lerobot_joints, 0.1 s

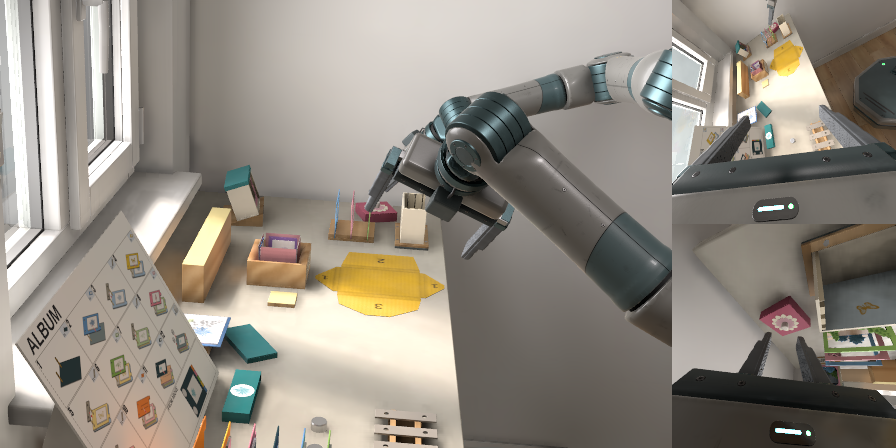R joints 113 114 -130 104 41 -48 -121, 378 -824 70, 45 -47 -76, 72 69 0, 46. L joints 71 29 -44 87 -77 89 -70, 656 56 338, -7 -73 -68, -84 41 -36, 128. Torso joints 667. Base. Camera 1131 1141 784, -29 -89 -36, -95 29 6
{"right_j1.pos": 113.3, "right_j2.pos": 113.9, "right_j3.pos": -129.7, "right_j4.pos": 103.8, "right_j5.pos": 40.8, "right_j6.pos": -47.7, "right_j7.pos": -121.0, "right_grip.pos": 36, "left_j1.pos": 71.2, "left_j2.pos": 28.9, "left_j3.pos": -44.4, "left_j4.pos": 86.8, "left_j5.pos": -77.4, "left_j6.pos": 89.0, "left_j7.pos": -70.0, "left_grip.pos": 100, "t1.pos": 666.6, "forward.pos": 0.0, "left.pos": 0.0, "turn_left.pos": 0.0}

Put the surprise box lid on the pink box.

{"right_j1.pos": 113.9, "right_j2.pos": 113.0, "right_j3.pos": -131.4, "right_j4.pos": 102.2, "right_j5.pos": 40.5, "right_j6.pos": -46.3, "right_j7.pos": -120.3, "right_grip.pos": 36, "left_j1.pos": 71.3, "left_j2.pos": 28.9, "left_j3.pos": -44.4, "left_j4.pos": 86.8, "left_j5.pos": -77.4, "left_j6.pos": 89.0, "left_j7.pos": -70.0, "left_grip.pos": 100, "t1.pos": 666.6, "forward.pos": 0.0, "left.pos": 0.0, "turn_left.pos": 0.0}
